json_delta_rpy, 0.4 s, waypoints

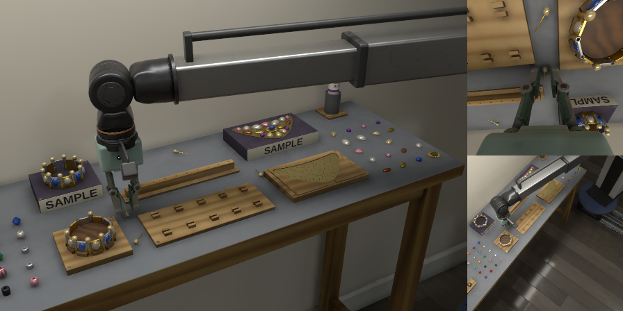R 1087 -63 893, 0 0 -100, 99 13 0, 18. Base. Camera 1119 754 1447, -24 -83 -50, -96 28 0

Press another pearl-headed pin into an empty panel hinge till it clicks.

{"arm": {"position": {"x": -0.7, "y": 1.5, "z": -10.1}, "rotation": {"roll": -0.6, "pitch": -0.3, "yaw": 0.5}}}
